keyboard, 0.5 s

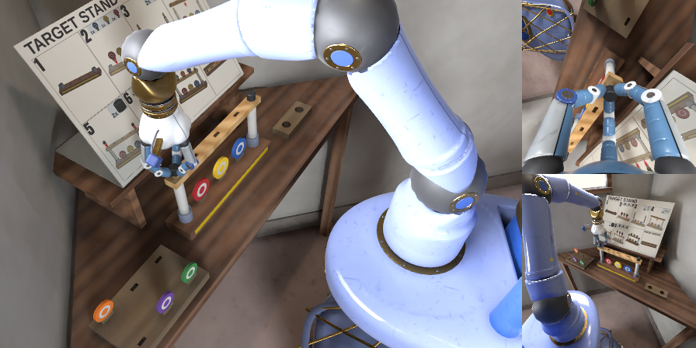R -173 631 568, 1 100 0, -85 1 53, 13, tips 0 -13 145, 14 9 145, -12 7 146. Base. Camera 1620, -1 75 66, 100 1 0

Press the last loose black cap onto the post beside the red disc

> f6 x13 thumb 0 -22 15 index 28 15 26 middle -27 16 26
